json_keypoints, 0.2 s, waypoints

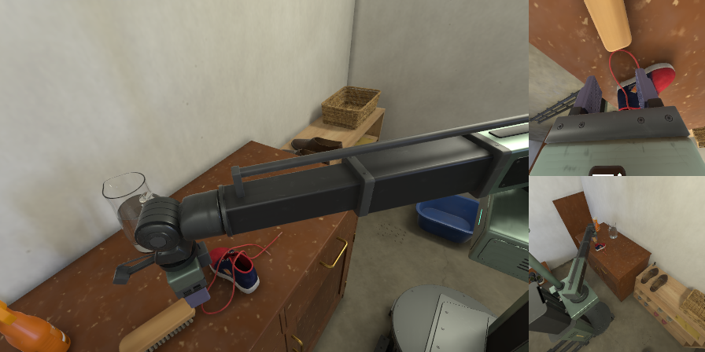R 558 590 262, -1 0 -100, 91 -41 -1, 55. Camera 247 675 724, 55 -58 -61, -77 -62 -10
{"arm": {"points": [559.1, 590.5, 382.0, 523.6, 605.3, 262.3, 591.8, 574.6, 261.7]}}

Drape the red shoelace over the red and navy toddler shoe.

{"arm": {"points": [559.0, 590.3, 410.0, 523.7, 605.3, 290.3, 591.8, 574.5, 289.7]}}
